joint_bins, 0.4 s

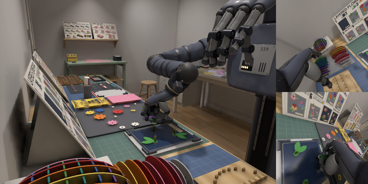R joints 72 24 -85 105 43 -113 119, 522 -103 44, -1 0 -100, 69 -73 0, 4, tips 18 33 107, 19 59 108, 6 44 68, -10 41 61, -22 40 55. L joints 77 33 -35 103 51 -115 40, 563 206 315, 0 0 -100, -100 0 0, 96, tips 15 12 123, 21 -106 124, 4 -106 125, -13 -107 122, -28 -104 102. Torso joints 646. Base. Camera 896 445 345, -46 -85 -26, -88 48 2

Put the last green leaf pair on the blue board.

132 128 123 127 133 129 133 3 128 128 128 128 128 128 128 128 128 128 128 128 128 128 128 128 128 128 128 128 128 128 255 128 128 128 128 128 128 128 128 128 128 128 128 128 128 128 127 128 128 128
